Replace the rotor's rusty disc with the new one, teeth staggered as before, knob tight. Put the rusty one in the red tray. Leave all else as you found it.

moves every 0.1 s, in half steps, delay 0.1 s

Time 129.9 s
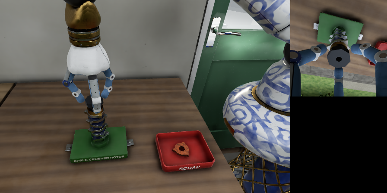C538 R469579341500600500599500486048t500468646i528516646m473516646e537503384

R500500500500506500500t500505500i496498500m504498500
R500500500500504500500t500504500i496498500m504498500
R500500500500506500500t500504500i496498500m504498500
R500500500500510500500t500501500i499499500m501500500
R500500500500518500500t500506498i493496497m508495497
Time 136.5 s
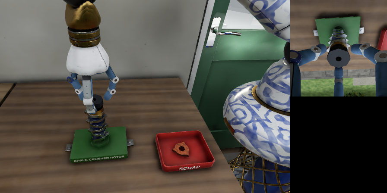C538 R469578341501600500597499477051t500466647i529517646m471517647e537502383

hold
hold
R500500500500500500500
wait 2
R500500500500502500500t500503500i498499500m502498500
R500500500500504500500t500505500i496497500m504497500
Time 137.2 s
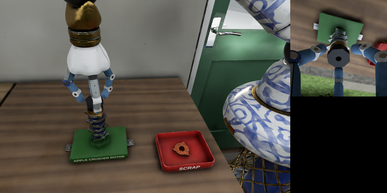C538 R469579341500600500599500487051t500466647i529517646m471517647e537502384

R500498500500506500500t500505500
Rt500505500i496498500m504498500
R500500500500504500500t500505500i496498500m504498500
R500500500500506500500t500505500i496498500m504498500
R500500500500512500500t500502499i497498499m503498499
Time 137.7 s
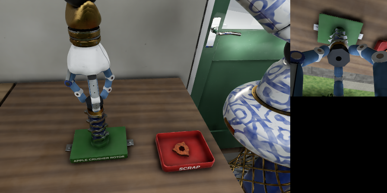C538 R469579341500600500598500483040t500473647i525514647m476514647e537502383

R500500500500518500500t500507497i490494496m510494496
R500500500500536500500t500513494i482491492m517489492e500500500
R500500500500558500500t500515494i480490491m519488491
R500500500498584501500
R500500500498604501500m518488491
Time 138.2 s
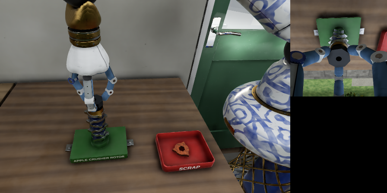C538 R469579341500600500585500448036t500475646i524513646m478514646e538500382

R500500500499614498500
R500500500499616498500
R500500500500614500500
R500498500500614500500e506488481
R500500500500616500500
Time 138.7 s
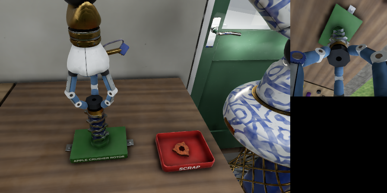C538 R469579341500600500494500400036t500475646i524513646m478514646e540496376

R500500500500616500500
R500500500500614500500
R498500501498614501500
R498500501498616501500
R498500501500616500500e504494482
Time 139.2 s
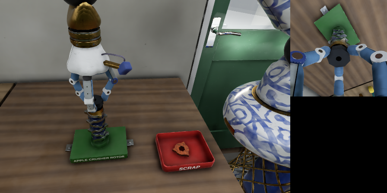C538 R469579341500600500408500461036t500475646i524513646m478514646e542492369

R498500501500614500500
R500500500500614500500i480492491m517488491
R500500500500616500500
R499500503500616500500
R501500502500614500500
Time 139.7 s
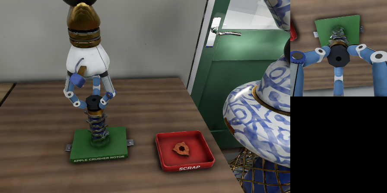C538 R469579341500600500424500565036t500475646i523513646m477513646e543491362

R501500502500614500500
R501500502500614500500
R501500502500614500500
R500500500500614500500e504498482
R500500500500616500500
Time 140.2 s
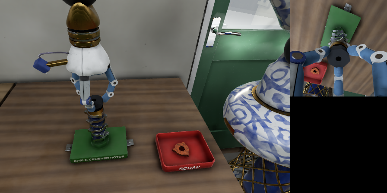C538 R469579341501600500524500597036t500475646i523513646m477513646e545490356

R501500502500616500500
R500500500500606500500
R500500500500566500500
hold
Rt500512495i485492493m515490492
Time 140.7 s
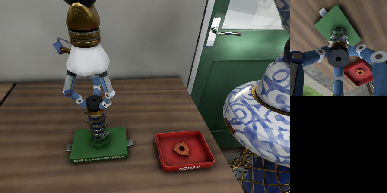C538 R469579342500600500589500546036t500475646i523514646m477513646e546490351

Rt500510496i487493494m514491493
Rt500508497i489494496m511493495
Rt500503499i496498499m504497499
R500500500500496500500t500499500i500501500m500500501
R500500500500490500500t500499500i501501500m499500500
R500500500500480500500t500498500i501501500m499501500
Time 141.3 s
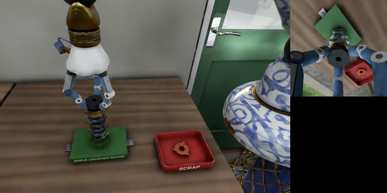C538 R469579342500600500587500550040t500473646i524515646m475513647e545490352

R500500500500462500500t500498500i502501500m498501500
R500500500500442500500t500494500i505502500m496503500
R502500499500416500500
R503500501501396502500i503501500
R501498502501386502500e496500529
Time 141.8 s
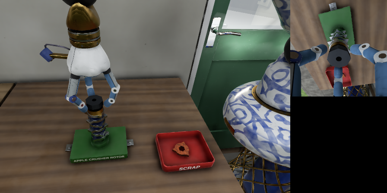C538 R469579341500600500538500593051t500467646i529517646m471516647e545490355

R500498500500384500500
R500500500500384500500m500501500
R500500500500384500500
R500498500500386500500
R500500500500386500500
